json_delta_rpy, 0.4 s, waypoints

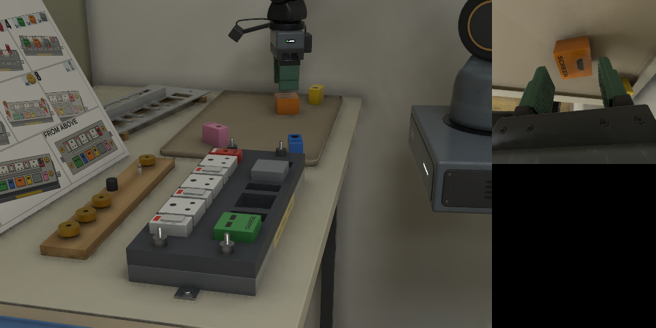R 414 -216 69, 0 1 -100, 21 -98 -1, 56. Base. Camera 345 1098 381, 11 -93 -35, -99 -11 -1

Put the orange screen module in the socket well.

{"arm": {"position": {"x": -1.1, "y": -0.3, "z": -30.0}, "rotation": {"roll": -0.3, "pitch": 0.3, "yaw": 0.9}}}
